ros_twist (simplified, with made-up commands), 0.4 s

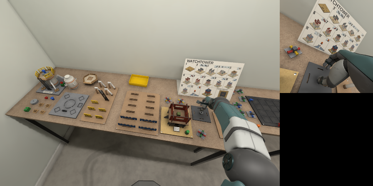R 380 678 64, -6 3 -100, 53 85 0, 34, tips 15 22 124, 24 72 125, 6 72 125. Base. Head 91 50. Camera -61 250 732, -1 64 -77, 100 1 0

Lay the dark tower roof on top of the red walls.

twist: {linear: {x: 0.028, y: -0.029, z: -0.011}, angular: {x: 0.00, y: 0.00, z: -0.04}}
gripper: {position: 0.034}
thumb: {thumb_x: 0.000, thumb_y: 0.000, thumb_z: 0.000}
index: {index_x: 0.000, index_y: 0.000, index_z: 0.000}
middle: {middle_x: 0.000, middle_y: 0.000, middle_z: 0.000}
cmd_vel: {linear: {x: 0.000, y: 0.000}, angular: {z: 0.003}}
head: {pan: 0.00, tilt: 0.00}
